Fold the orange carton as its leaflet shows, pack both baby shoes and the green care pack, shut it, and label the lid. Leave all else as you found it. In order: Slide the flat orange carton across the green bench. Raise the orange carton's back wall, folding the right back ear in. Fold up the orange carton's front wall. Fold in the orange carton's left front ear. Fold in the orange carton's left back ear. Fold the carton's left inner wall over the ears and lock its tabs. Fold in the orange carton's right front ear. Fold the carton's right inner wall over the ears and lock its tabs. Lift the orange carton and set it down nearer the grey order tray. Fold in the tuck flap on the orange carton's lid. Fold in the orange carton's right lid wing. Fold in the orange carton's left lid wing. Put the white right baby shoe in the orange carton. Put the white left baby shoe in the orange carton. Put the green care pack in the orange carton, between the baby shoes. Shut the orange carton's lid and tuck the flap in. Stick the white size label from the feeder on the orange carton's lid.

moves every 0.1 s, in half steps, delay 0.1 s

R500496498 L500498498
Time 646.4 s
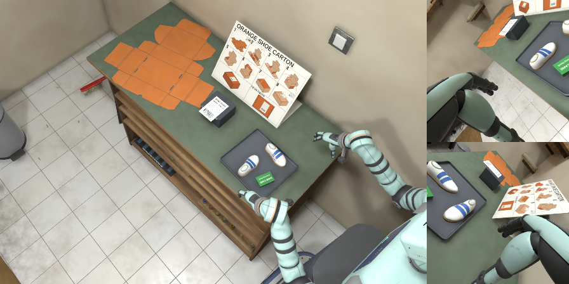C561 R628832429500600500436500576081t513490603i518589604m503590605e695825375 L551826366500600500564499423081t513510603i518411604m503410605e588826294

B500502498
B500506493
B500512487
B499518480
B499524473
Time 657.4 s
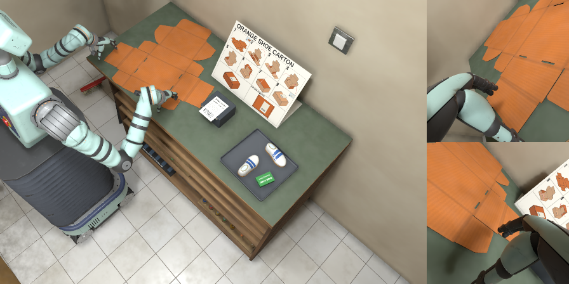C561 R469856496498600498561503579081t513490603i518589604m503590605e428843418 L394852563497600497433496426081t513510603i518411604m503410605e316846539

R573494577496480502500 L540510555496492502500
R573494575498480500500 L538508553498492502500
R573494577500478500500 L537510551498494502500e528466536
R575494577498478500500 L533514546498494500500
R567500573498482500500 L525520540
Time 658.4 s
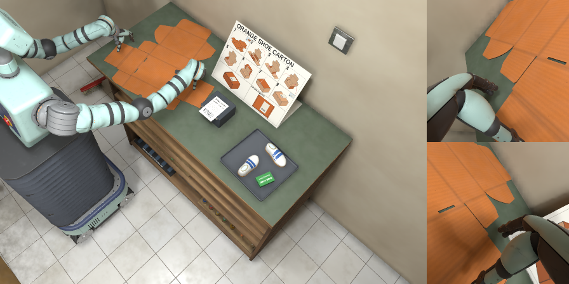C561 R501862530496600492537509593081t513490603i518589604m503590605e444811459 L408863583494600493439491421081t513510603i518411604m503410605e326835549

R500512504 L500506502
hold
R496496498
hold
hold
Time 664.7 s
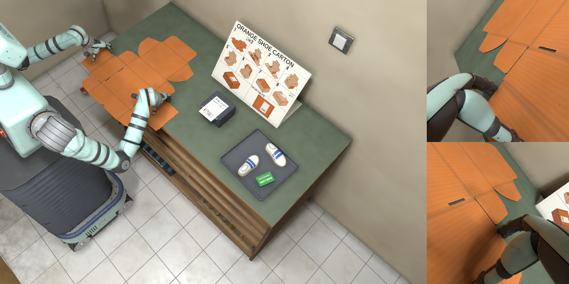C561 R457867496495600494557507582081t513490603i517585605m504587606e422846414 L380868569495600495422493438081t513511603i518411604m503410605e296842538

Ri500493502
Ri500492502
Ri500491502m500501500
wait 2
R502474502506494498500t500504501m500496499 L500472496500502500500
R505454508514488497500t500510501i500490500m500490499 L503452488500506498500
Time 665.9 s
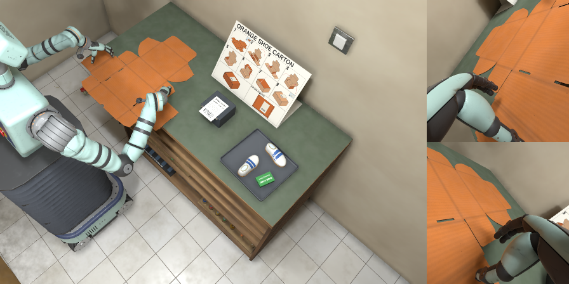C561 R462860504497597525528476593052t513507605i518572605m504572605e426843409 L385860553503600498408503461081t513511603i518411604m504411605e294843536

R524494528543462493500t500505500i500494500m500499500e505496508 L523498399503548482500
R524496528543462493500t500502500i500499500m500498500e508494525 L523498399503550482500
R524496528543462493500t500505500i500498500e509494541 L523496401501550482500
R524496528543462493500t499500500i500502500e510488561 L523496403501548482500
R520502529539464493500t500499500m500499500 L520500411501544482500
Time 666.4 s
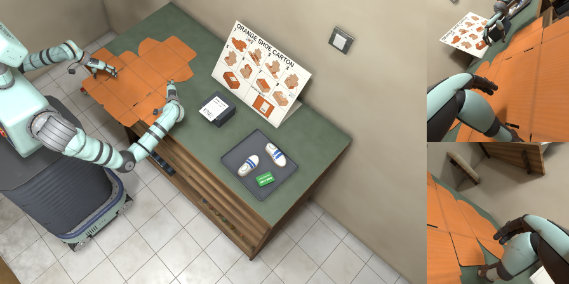C561 R469859513487580558493441580047t513510605i518568605m504571605e429841417 L392859526519598497402519505081t513511603i518411604m504410605e292846532

R508516527530474494500t500499500 L515506433501534486500
R499526520518484495500t500499500 L509518459501522492500
R495518510508494497500 L504534478500510496500
L499544490500504498500
R498498498 L498540496e491510481
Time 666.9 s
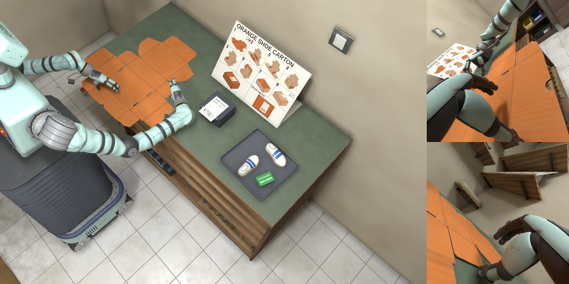C561 R470863518481570569481429568048t513509605i518570605m504570605e430838428 L394866516525597494406526523081t513511603i518411604m504410605e292848529

R496498500 L498530498e495508484
R487498511 L498516500
R474496522
R468496528 Lt501500500
R472496524
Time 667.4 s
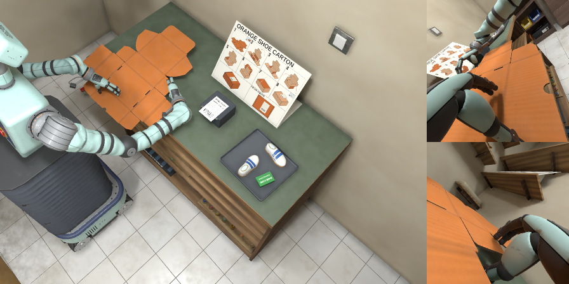C561 R465863522481571568481429568048t513509605i518570605m504570605e428839429 L394871515525597494406526523081t512511603i518411604m504410605e291849526

R483496515
L500492498
L502464500
L508438507500500502500
L524450526501500510500
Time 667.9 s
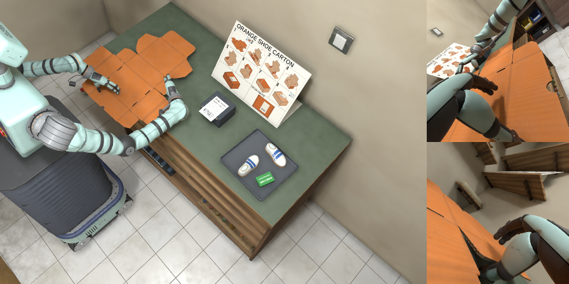C561 R464863524481571568481429568049t512509605i518570605m504570605e427840430 L395864516524597494406525523081t513511603i518411604m504410605e293847530

L543476547505500518500
L564494567506500524500
R498498498 L571502575508500529500e603452545
L554512558506500523500
L530522530503500512500
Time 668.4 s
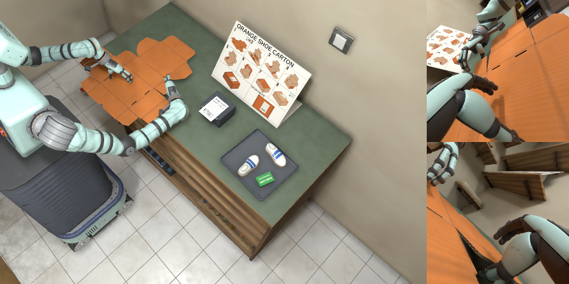C561 R464863524481571568481429568048t513509605i518570605m504570605e426840430 L410863532503600499403503525081t513511603i518411604m504410605e316837542

L509532513
Rt500499500 L500536504
L496522500
L496514500m500500501
Lm500501502
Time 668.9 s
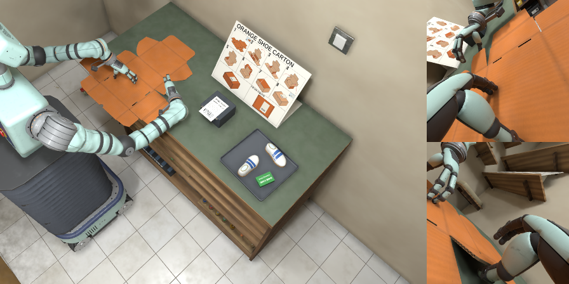C561 R463863524481570568481429568049t512508604i518570605m504570605e426840430 L411868534502600499403503524081t513511603i518411604m503410604e317837540

hold
Lt500499500
Lm500500502
R502498502t501501500
R504500504
Lt500498501
hold
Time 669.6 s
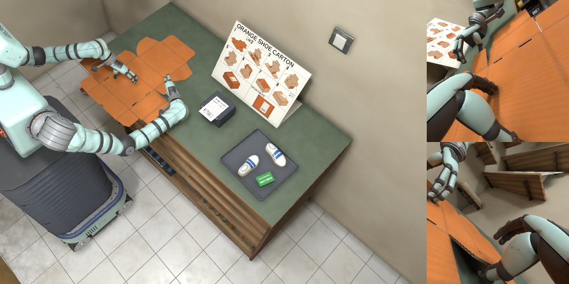C561 R464863524481571568481429568048t513509604i518570605m504570605e427839431 L411868534503600499403503524081t513511603i518411604m504410605e317838540

hold
Lt500498500
R496496504494494498500t499500500i500496500m500496500 L498516500
R487494511483484489500i500495500m500495500 L498518500t500498500
R481490517475478480500i500495500m500495500 L498520500m499500502
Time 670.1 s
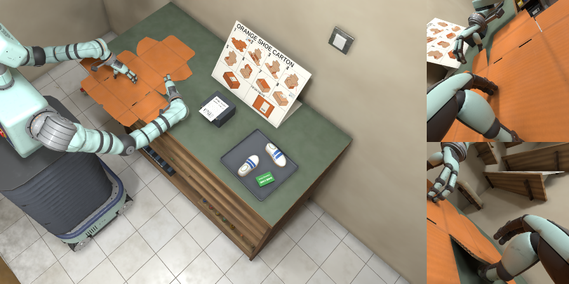C561 R463863524481572567479431569048t513509604i518569605m504569605e428839431 L411868534503600499403503524081t513511603i518411604m504410605e317838540

R485486513477480480500i500495500m500495500 Lt500497501
R489486507479484483500i500495500m500495500 Lt500496501
R492486505481486483500i500495500m500495500 Lt500495501
R491484507483488483500i500495500m500495500 Lt500494501
R489486507483488483500i500495500m500495500 Lt501494501
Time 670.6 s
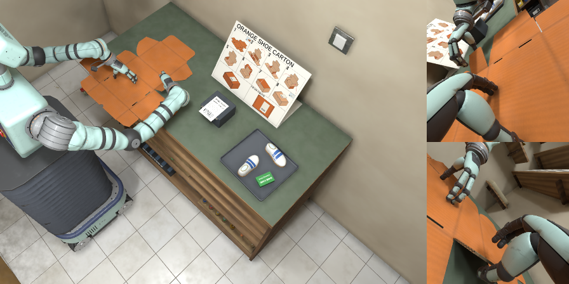C561 R459861526486588546455453576040t512508604i518560605m504561605e434832434 L411868534504600499403504525081t513511603i518411604m503410606e317838540

R489486507483486481500i500494500m500495500 Lt501494501
R489488507483486481500i500494500m500495500
R489488509483488481500i500494500m500495500 Lt500495500
R489490509485488479500i500494500m500495500 Lt500495501m499501501
R489492509487488479500i500494500m500495500
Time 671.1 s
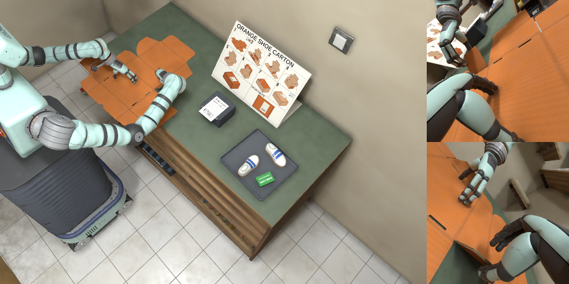C561 R456858528498595531439475575032t513508604i518552606m504553605e438827437 L411868534503600499403503525081t513510602i518411604m504410606e317838540

R487492509487488479500i500494500m500495500
R487494509487490479500i500494500m500495500
R487494511487490479500i500494500m500495500
R487496509489490481500m500495500
R494496504t500506500i500497499m500499500
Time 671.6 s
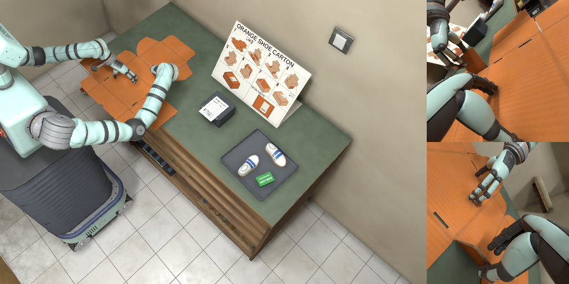C561 R453857530515597520428497570024t513508604i518544606m504546606e439823441 L411868534503600499403503525081t513511602i518411604m503410605e317838540

R498494498t501515499i499493497m500498498
R497492492t502525495i499489494m500496496
R491490487t503530491i499486491m500493495 Lm500501501
R485488485i499491494
R479488479t502523492i498486491m501492498
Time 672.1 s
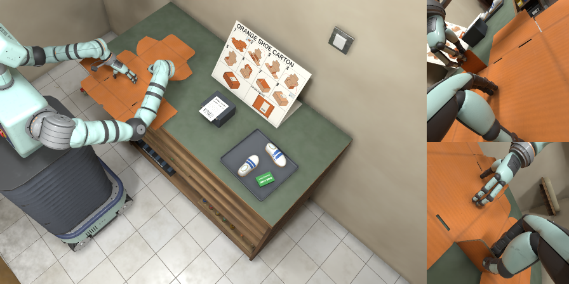C561 R451855529518597519427500569000t513524603i516534602m504539601e439824439 L411868534503600499403503525081t513511603i518411604m504410605e317838540

R476490474t502520493i498484490
R472492474498502498500t503521493i497482489m500494499
R467496478492510493500t504524491m500493499 Lm499501501
R463502481488518493500t505525491i497484490
R461508483488526493500
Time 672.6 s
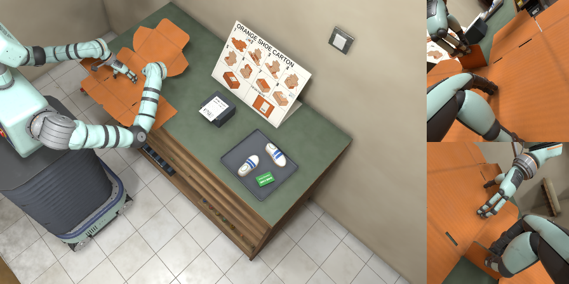C561 R445853523521596517430503571000t511524603i517533602m505534601e440826433 L411868534503600499403503525081t513511603i518411604m504410605e317838540

R465514486492530495500t507527490i497486491m500495497 Lm498501501
R469518488498532502500
R473520490502530506500 Lm499501502
R475522490505528508500t509527489m501493496 Lm499501502
R480522493509526511500
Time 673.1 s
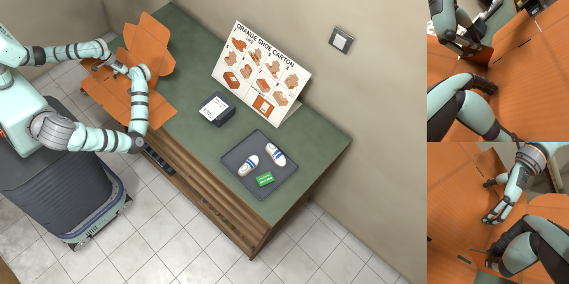C561 R436857519526596506453507588000t509524603i517532601m504534602e436833427 L411868534503600499403503525081t513511603i518411604m503410605e317837540

R486520495511520511500
R490520495510512507500 L498518500
R496522498 L498512500
R500520498 L500508500
R504514500t510527489 L500508500
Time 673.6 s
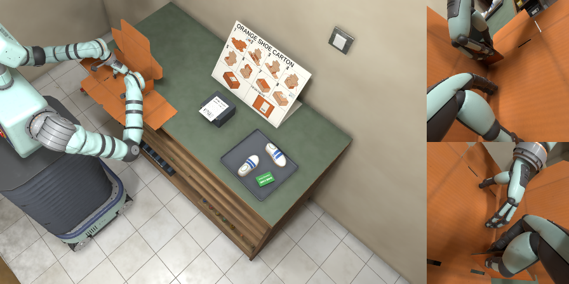C561 R433861518522597510464498593000t510524603i517532602m504534603e432838423 L411868534503600499403503525081t512509603i518411604m503409605e317837540

L500508500
Lm500502501
Lm500503501
hold
Rt509527489m501492494
L500504500t500492503i500505502m500504501
R506512500 L498480498498498504500t500486502i500512501m500509500
R504516500 L494452494492496501500t500484501i500515501m500513500
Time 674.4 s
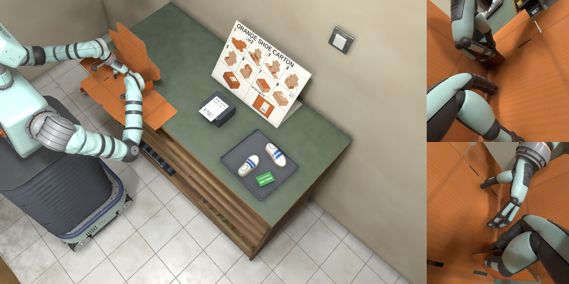C561 R433862518522597510464499593000t512524604i517532602m504534602e432838423 L411868534502600499403502525081t513507604i518412604m503409606e317837541

R502512498 L485452481474492498500t500491499
Rt510527489i498488492m501492495 L476472470458490497500t500495499i500503500m500511500
L470488466448486494500i500505500m500506500
L469496462444484494500i500504500m500505500e454534469
L467496460442484494500t500497500i500501500m500501500e453536461
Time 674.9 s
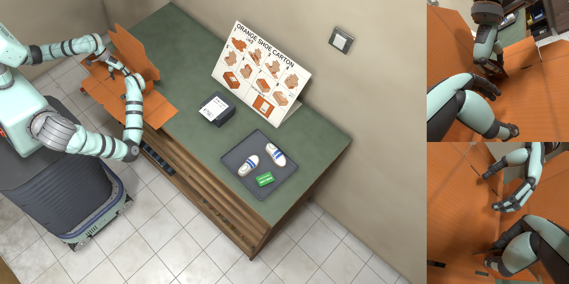C561 R433862518522597510464499593000t512523604i517532602m504534602e432838423 L406860526507594467401511512052t513492604i518428606m503427606e309840539

L467498460440484494500t501486499i500507500m501505499e451536458
L467500460440484494500t500499500i500501500m500501500e451534452
L467500460442484494500t500503500m500502500e452534445
L467500458442484494500
Rt511527489m501491494 L465504453442484494500
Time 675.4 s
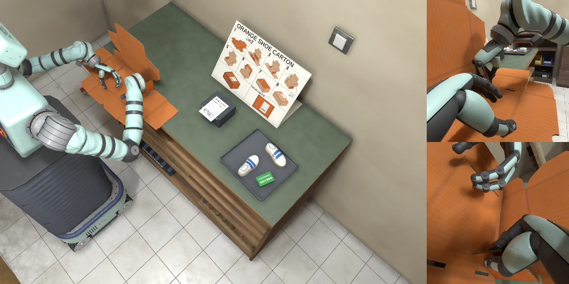C561 R433862518522597510464499593000t512523604i517532602m504534602e432838423 L397858514520563425402517489046t513489604i518431605m503429605e295850525

L462512439442484494500
L459520423442484494500
L456526411442484494500e449520372
L454530407442484494500e451508374
L456530409446486494500e448496406
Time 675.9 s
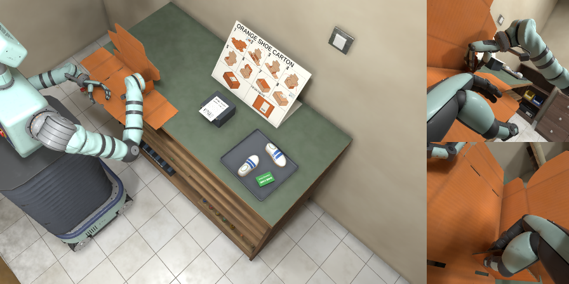C561 R433862518522597510464499593000t512523604i517532602m504534602e432838423 L386861494536514408407510465048t513491604i518431605m503430605e281855496

Rm501490493 L462530417452486495500e454488435
L474536444466490496500e476492464
L490544475482496499500
L504548498492500499500
L517544515
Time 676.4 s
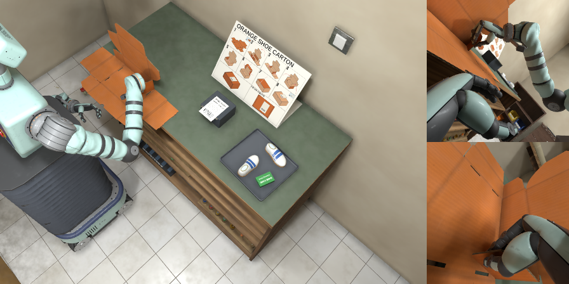C561 R433862518523597510464499593000t512523604i517532602m504534602e432838423 L379870479545483412411501455048t513491604i518431605m503430605e275854486

L537526539
L554502556504500502500
L539480541513500509500
L513466515527498516500
R500512498500502502500 L498466500535498518500
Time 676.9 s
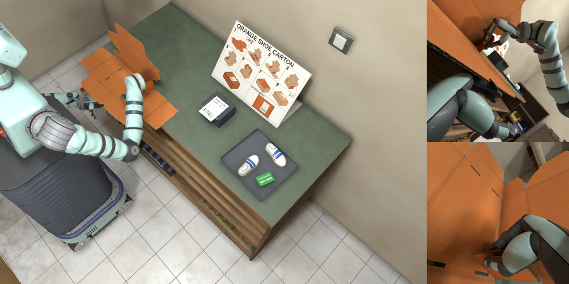C561 R433862518522597510464499593000t512523604i517532601m504534601e432838423 L389874489545490411411500455048t513491604i518431605m503430605e283856496

L496474494539498519500
R500512498t512527489i498489493m501489493 L497476492543498521500
Rt504528489i498489493m500495499 L497470492543498521500e477486548
L500462496543498519500e495496518
L506458502545500519500e515506493
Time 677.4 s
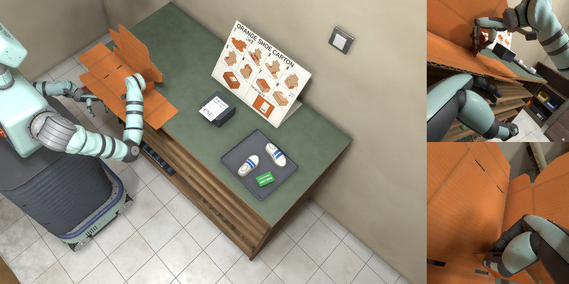C561 R433862518522597510464499593000t511523604i517531601m504533602e432838423 L388868487544531416411499454048t513491604i518430605m503430605e276853506

L513458509544498523500
Rt505527490i498488492m500494496 L521456515542496523500
L527458520535490518500
L531460522523482514500
L534468526513476509500m501499500e551508486
